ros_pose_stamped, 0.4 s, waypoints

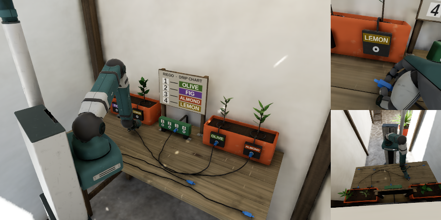R 483 395 25, -2 56 -83, 100 6 1, 3, tips 18 33 106, 19 58 107, 6 44 66. Base. Camera -192 -739 847, 58 67 -46, 75 -66 -1
pose: {position: {x: 0.4828, y: 0.3947, z: 0.0246}, orientation: {x: -0.655, y: -0.697, z: -0.204, w: 0.208}}
gripper: {position: 0.0028}
thumb: {thumb_x: 0.0176, thumb_y: 0.0331, thumb_z: 0.1064}
index: {index_x: 0.0192, index_y: 0.0581, index_z: 0.1075}
middle: {middle_x: 0.0065, middle_y: 0.0437, middle_z: 0.0663}
base: {forward: 0.0000, left: 0.0000, turn_left: 0.000}

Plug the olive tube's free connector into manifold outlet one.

pose: {position: {x: 0.4830, y: 0.3954, z: 0.0401}, orientation: {x: -0.654, y: -0.698, z: -0.204, w: 0.209}}
gripper: {position: 0.0000}
thumb: {thumb_x: 0.0188, thumb_y: 0.0418, thumb_z: 0.1018}
index: {index_x: 0.0196, index_y: 0.0500, index_z: 0.1029}
middle: {middle_x: 0.0065, middle_y: 0.0448, middle_z: 0.0627}
